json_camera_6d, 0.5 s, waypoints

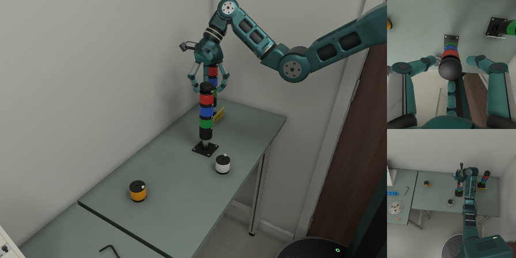R 48 -150 1002, 0 82 57, 83 -32 46, 71, tips 0 -44 152, 37 21 152, -38 22 152. Camera 718, -1 -83 -56
{"arm": {"position": [0.048, -0.150, 1.002], "rotation": [-0.560, -0.471, 0.682, 0.829, -0.317, 0.461], "gripper": 0.071, "thumb": [0.000, -0.044, 0.152], "index": [0.037, 0.021, 0.152], "middle": [-0.038, 0.022, 0.152]}}

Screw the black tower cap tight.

{"arm": {"position": [0.075, -0.178, 1.042], "rotation": [-0.581, -0.456, 0.674, 0.814, -0.333, 0.477], "gripper": 0.076, "thumb": [0.000, -0.046, 0.152], "index": [0.040, 0.023, 0.152], "middle": [-0.040, 0.023, 0.152]}}
